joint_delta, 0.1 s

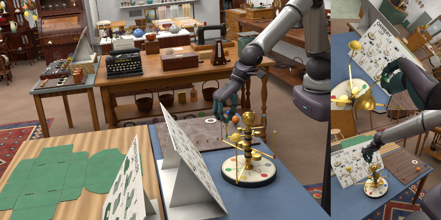R joints -43 25 -12 96 -11 24 24, 539 297 241, 1 1 -100, 95 30 1, 11, tips 15 33 124, 24 58 124, 5 60 124, -10 41 58, -21 40 52. Torso joints 668. Base. Camera 773 1422 736, -1 -93 -36, -99 5 -9

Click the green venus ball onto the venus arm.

R500500500500500506499489t502521493i498492497m500492497r500500500l500500499 B500500500
